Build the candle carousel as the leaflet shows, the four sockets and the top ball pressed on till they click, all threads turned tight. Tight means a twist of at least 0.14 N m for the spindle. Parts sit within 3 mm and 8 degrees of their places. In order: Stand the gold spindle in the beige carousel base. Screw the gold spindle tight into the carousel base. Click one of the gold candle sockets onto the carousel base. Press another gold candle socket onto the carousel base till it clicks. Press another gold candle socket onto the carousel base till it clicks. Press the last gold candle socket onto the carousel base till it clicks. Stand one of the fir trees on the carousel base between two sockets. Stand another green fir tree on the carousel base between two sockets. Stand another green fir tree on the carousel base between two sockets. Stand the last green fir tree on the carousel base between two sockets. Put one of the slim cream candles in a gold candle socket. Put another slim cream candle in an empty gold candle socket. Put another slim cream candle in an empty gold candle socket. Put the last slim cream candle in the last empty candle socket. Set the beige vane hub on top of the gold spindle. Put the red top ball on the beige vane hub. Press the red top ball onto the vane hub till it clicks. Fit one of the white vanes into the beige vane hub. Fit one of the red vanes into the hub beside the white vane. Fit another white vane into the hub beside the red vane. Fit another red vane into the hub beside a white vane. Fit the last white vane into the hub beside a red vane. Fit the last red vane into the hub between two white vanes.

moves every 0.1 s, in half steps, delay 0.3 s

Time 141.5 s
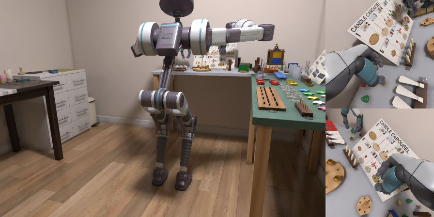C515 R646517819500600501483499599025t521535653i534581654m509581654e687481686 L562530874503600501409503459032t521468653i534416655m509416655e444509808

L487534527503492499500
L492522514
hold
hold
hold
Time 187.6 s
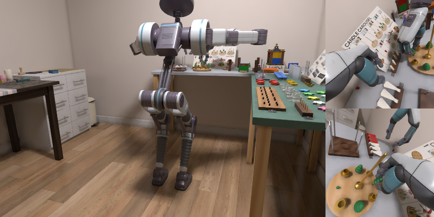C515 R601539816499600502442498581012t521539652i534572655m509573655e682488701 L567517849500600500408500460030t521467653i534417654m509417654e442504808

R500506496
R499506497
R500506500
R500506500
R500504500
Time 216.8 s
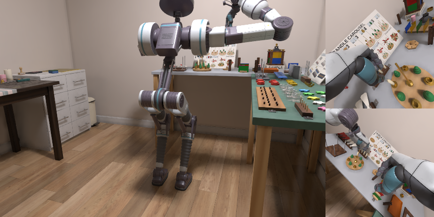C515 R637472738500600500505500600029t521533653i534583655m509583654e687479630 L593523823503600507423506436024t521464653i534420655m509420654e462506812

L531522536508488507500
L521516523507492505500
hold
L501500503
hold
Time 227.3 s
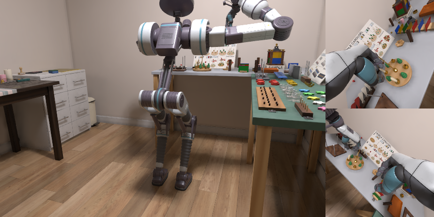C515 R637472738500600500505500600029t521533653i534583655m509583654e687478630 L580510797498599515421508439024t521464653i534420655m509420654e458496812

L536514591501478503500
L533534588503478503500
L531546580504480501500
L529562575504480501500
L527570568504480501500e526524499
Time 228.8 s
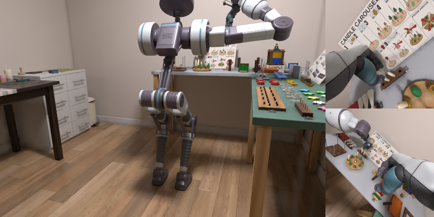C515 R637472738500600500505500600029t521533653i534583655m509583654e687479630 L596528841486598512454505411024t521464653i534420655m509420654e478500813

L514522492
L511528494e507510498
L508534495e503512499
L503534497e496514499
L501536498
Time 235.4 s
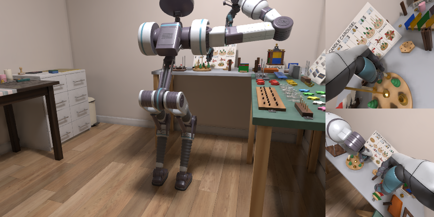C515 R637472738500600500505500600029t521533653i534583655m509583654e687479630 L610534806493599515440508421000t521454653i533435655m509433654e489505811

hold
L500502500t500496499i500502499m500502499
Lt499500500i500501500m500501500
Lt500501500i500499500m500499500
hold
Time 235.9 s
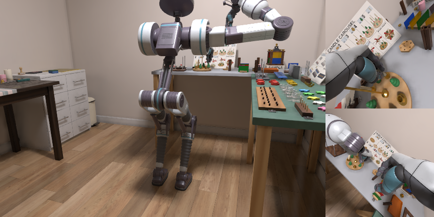C515 R637472738500600500505500600029t521533653i534583655m509583654e687478630 L610535806493599515440508421000t521454653i533435655m509433654e489506811

Lt500501500i500498500m500498500
Lt500501500i500498500
Lt500505500i500494500m500494500
Lt500508500i499488500m500490500
L500494500i500489500
L500486500t501503500i500494500m500496500
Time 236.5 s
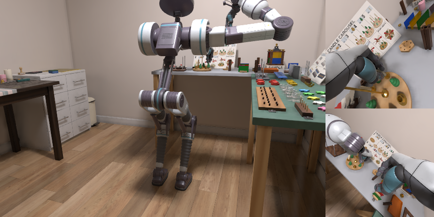C515 R637472738500600500505500600029t521533653i534583655m509583654e687479630 L610536806493599515440508421005t521457653i534433655m509430654e489506811

L500476500t501500500
L500470500t500501500i500498500m500499500e499478504
L500464500
L499460502
L496454509
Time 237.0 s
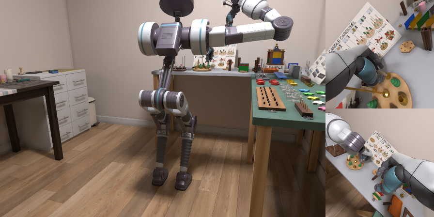C515 R637472738500600500505500600029t521533653i534583655m509583654e687479630 L610533806493599515440508421022t521464653i533421655m509421654e489505811

L491450518
L484444530
L479438539501502498500e474464505
L472438551e466464506
L465442564498506499500e455472506
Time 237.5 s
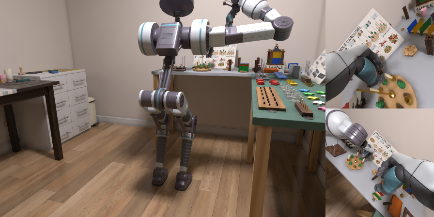C515 R637472738500600500505500600029t521533653i534583655m509583654e687479630 L609522808493599515440508421024t521464653i533419655m509420654e489499812

L462460571496510499500e449488504
L461480573495516496500e435502503
L462508571493520495500
L463532569491526495500
L464556566491530495500
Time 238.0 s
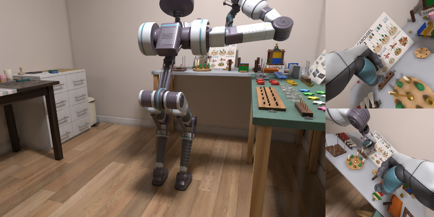C515 R637472738500600500505500600029t521533653i534583655m509583654e687479630 L602508821494599515436508423024t521464653i533419655m509420654e479492813

L466568560490530494500
L472570551490526494500
L477564543491524495500
L483550532495520496500e469530492
L486536525495514496500
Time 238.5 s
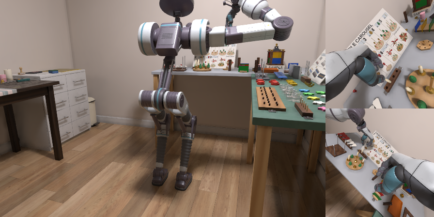C515 R637472738500600500505500600029t521533653i534583655m509583654e687479630 L593517838500600508421505439024t521465653i533419655m509420654e463501812

L493520512
hold
hold
hold
L502504494
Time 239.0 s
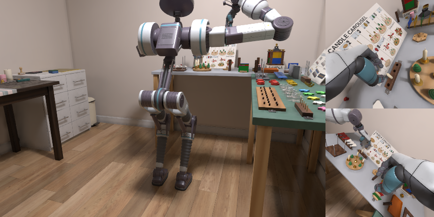C515 R637472738500600500505500600029t521533653i534583655m509583654e687479630 L589528846504600502413505452024t521465653i533419655m509420654e456509811

L504510489
L508520486
L508526486
L506534490
L502536494
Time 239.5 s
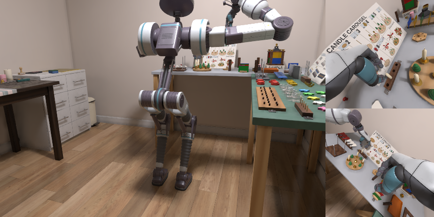C515 R637472738500600500505500600029t521533653i534583655m509583654e687479630 L589529845504600502413505451024t521465653i533419655m509420654e456510810

L501538498
L500534500t500499500i500501500m500501500
L500530500t500496500i500505500m500505500
L500522500
Lt500496500i500505500m500505500
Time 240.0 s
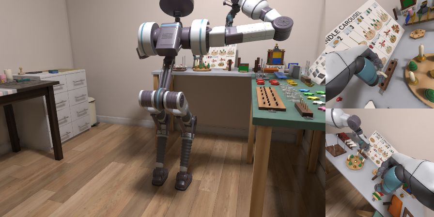C515 R637472738500600500505500600029t521533653i534583655m509583654e687479630 L590537842504600502413505451024t521465653i533419655m509420654e456514809

Lt500497500i500505500m500505500
Lt500497500i500505500m500505500
L500500500t500497500i500505500m500505500
Lt500497500i500505500m500505500
Lt500497500i500505500m500505500
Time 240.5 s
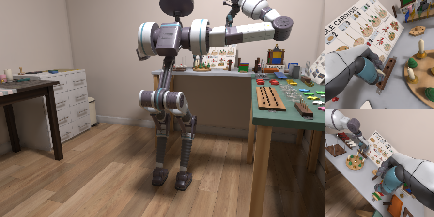C515 R637472738500600500505500600029t521533653i534583655m509583654e687479630 L590542843504600502413505451013t521460653i534426655m509427654e456517809

Lt500496500i500505500m500504500
Lt500499499i500501499m500500499
L500494500t500495498i499502498m500501498
L500486500t501492497i499503498m500503497e499486504
L500476500t501492498
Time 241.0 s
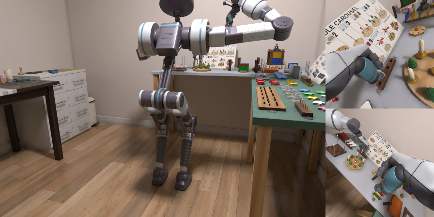C515 R637472738500600500505500600029t521533653i534583655m509583654e687479630 L590542843504600502413505451003t521457653i534433655m509433655e456517809

L500470500t501494499m500503499
L500468500
L500468500
L500474500
L500480500
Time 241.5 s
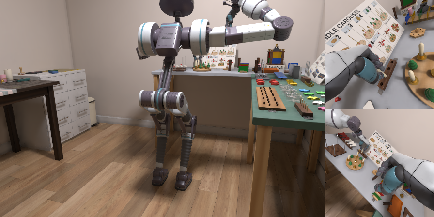C515 R637472738500600500505500600029t521533653i534583655m509583654e687479630 L590538842505600502413505451001t522455652i534433654m509433653e456514810

hold
hold
hold
hold
L501484498
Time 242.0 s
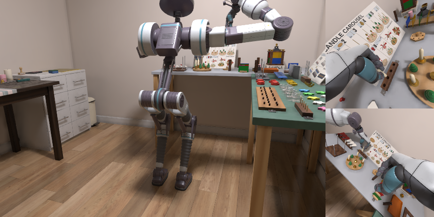C515 R637472738500600500505500600029t521533653i534583655m509583654e687479630 L590532843505600502413505451002t522455653i534433654m509433654e456511810

L502466494
L508452486500502500500
L513448477e517470506
L522448465500504500500e523466507
L530452454499504502500
L544466440499506502500
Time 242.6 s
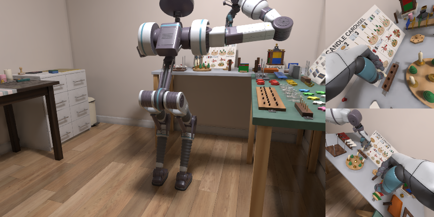C515 R637472738500600500505500600029t521533653i534583655m509583654e687479630 L591527841505600502413505452001t522455653i534433654m509433654e458509811

L555482429499508502500
L562494423499510502500
L563496419499510502500e557492502
L564498417498510499500e558494501
L562500417498510499500e563494498
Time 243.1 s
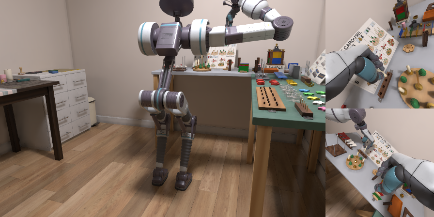C515 R637472738500600500505500600029t521533653i534583655m509583654e687478630 L600517828504600502410504456001t522455653i534433654m509433654e467503812

L552504419500512500500
L536506424499512502500
L510508429497510501500
L484512436498510499500
L458520443498510499500
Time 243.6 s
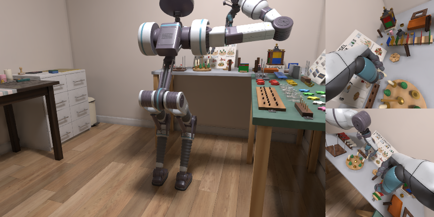C515 R637472738500600500506500600029t521533653i534583655m509583654e687479630 L615516807503600501407503464001t522455653i534433654m509433654e482502812

L439526451497510501500t501493498e448518502
L436528461497508501500
L442530467499506502500t501492498i499505499m499504499
L457530477499506502500
L472526485
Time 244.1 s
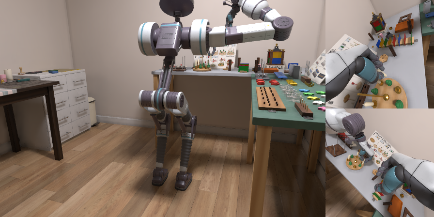C515 R637472738500600500505500600029t521533653i534583655m509583654e687479630 L610521791503600500404502473001t522455653i534433654m509433654e479506812

L486520492497502501500
L494516498t501495499m500501500
L498510499
hold
hold
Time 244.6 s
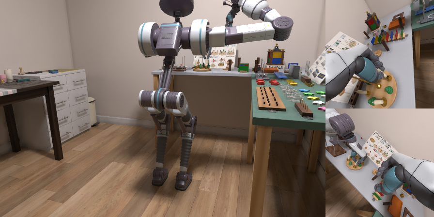C515 R637472738500600500505500600029t521533653i534583655m509583654e687479630 L600527786502600500403502477000t522454653i534433655m508435654e469511811

hold
L500502500
L500506500500500496500
L498510499500500494500
L496512499500500494500
L498510499500500496500
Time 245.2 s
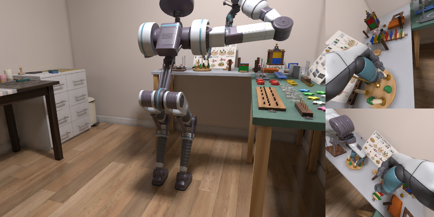C515 R637472738500600500505500600029t521533653i534583655m509583654e687479630 L600529786502600499403502477000t522454653i534433655m508435654e469511811

L500508500
L500506500
L500506500
L500506500
hold
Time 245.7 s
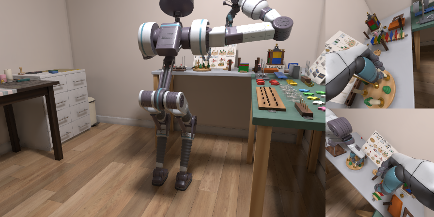C515 R637472738500600500505500600029t521533653i534583655m509583654e687479630 L600531785506600499403506477000t522454653i534433655m508435654e466515810

L500506500
L500508500
L500512500
L500512500
L500512500
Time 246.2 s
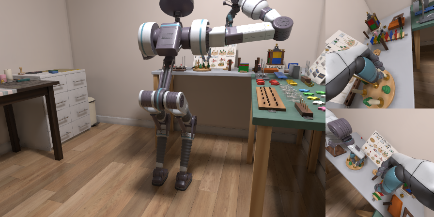C515 R637472738500600500505500600029t521533653i534583655m509583654e687479630 L600533785506600499403506477000t522454653i534433655m508435654e466516810

L500510500
L500508500
hold
hold
Lt500497499i499503499
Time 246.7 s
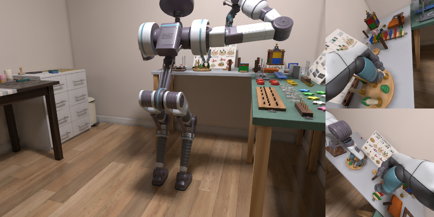C515 R637472738500600500505500600029t521533653i534583655m509583654e687479630 L600536785506600499403506477000t522454653i534433655m508435654e465518810

L500502500500498500500t501500500i500501500m500500501
Lt500501500i500499500m500499500
L500504500500500500500i500499500
Lt500501500i500499500m500498500
L500502500t500501500i500498500m500498500
Lt500505500i500494500m500493500
L500498500t500508500i500487500m500486500
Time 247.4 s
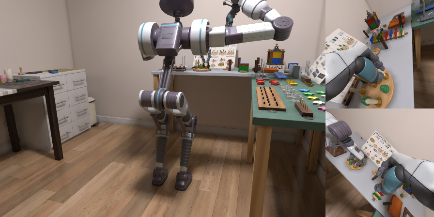C515 R637472738500600500505500600029t521533653i534583655m509583654e687479630 L600536785506600499403506476002t521456653i534432655m508435654e465518810

L500492500i499491499m500488500
L500484500t500503500i499496499m501494500
L500476500t500499500i500501500m501500500
L500470500t500499500e502476505
L498462499i500501500
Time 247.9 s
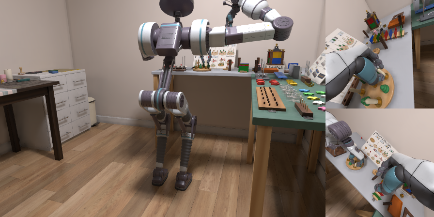C515 R637472738500600500505500600029t521533653i534583655m509583654e687479630 L600535785506600499403506476021t521463653i534421655m508422654e465518810

L494456500
L482454502
R501500503 L467456502
R504500517500502500500 L448456502
R511500534500506500500 L433454502
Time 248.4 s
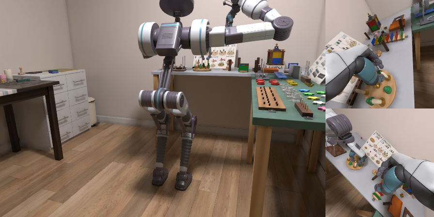C515 R637472738500600500505500600029t521533653i534583655m509583654e687479630 L599527785506600499403506476020t521462653i534422655m509422654e466512811

R518500554500508500500e505484536 L420458508e425474495
R524502571500510500500 L414462517
R531502587501512498500 L420468531499498502500
R535510595501514498500 L433474547499496502500
R535524595503514499500 L450484569499494502500
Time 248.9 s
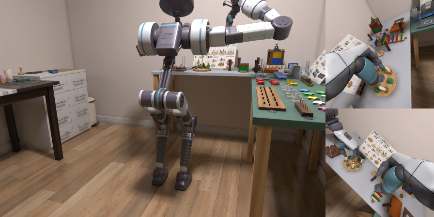C515 R639472744500600500509500600029t521533653i534583655m509583654e688477634 L585516786507600500403506476020t521462653i534422654m509422654e454507811

R531540587503514499500e503496548 L465492587499492504500
R527558575503514499500e502502533 L475496600499490504500
R524574565503516497500e502508522 L481498606499490502500
R522590555503516497500 L482502609501490503500
R517598550503514499500 L483502611501490503500e492492499
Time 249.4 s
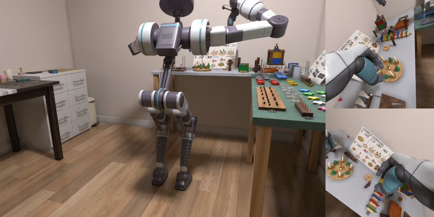C515 R647476767499600500520500598029t521533653i534583655m509583654e690474650 L569510800506600499404505472020t521462653i534422654m509422654e438504807

R516604547503514499500 L484500609501490503500
R517606545503514499500 L484500609501490503500
R516606547503514499500 L484500609503490503500
R516606547503516499500e501522524 L484502609503490503500
R516604547503516499500e501518524 L483508605501490503500
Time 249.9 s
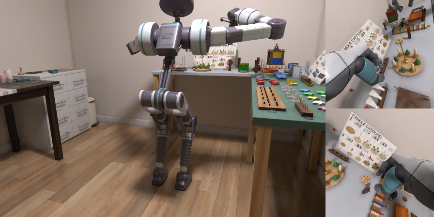C515 R652498782500600501533499595030t521533653i534583655m509583654e690478656 L565510828503600499407503464020t521462653i534422654m509422654e435503807

R515600544503514499500 L482516598501490503500
R515592540503512499500 L483524583504490501500
R512580535503510499500 L486526565504492501500
R509560527503508499500 L489528545502494501500
R507544520503506499500 L490526531502496501500e496502499
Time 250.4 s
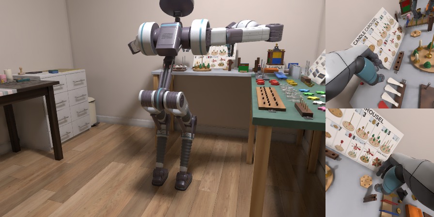C515 R657525794501600502545498589030t521533653i534583655m509583654e690483663 L560511855501600498410500456020t521462653i534422654m509422654e438502808

R503524510503504499500 L494518515
R501510503 L499506504502498501500
L501500498
hold
R498500499
